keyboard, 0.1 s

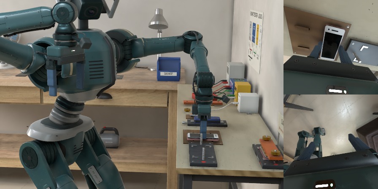R -207 266 1300, 0 100 0, -50 0 -87, 110. L 241 531 1745, 1 100 1, -8 1 -100, 53. Base. Camera 1362, 0 21 98, 100 -1 0

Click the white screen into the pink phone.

L> f1 z10
